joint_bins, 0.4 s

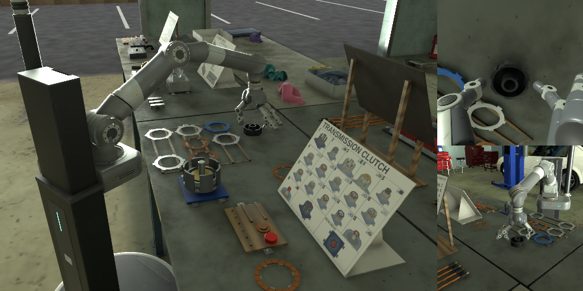R joints 5 53 -20 58 -8 85 31, 746 -179 898, -1 0 -100, 21 -98 0, 98, tips 0 -61 176, 30 125 157, 0 60 178, -30 123 158. Torso joints 672. Base. Camera -612 -1086 1601, 69 57 -45, 64 -77 0

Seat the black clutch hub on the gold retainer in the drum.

128 130 129 129 130 124 129 165 128 128 128 128 128 128 128 128 128 128 128 128 128 128 128 128
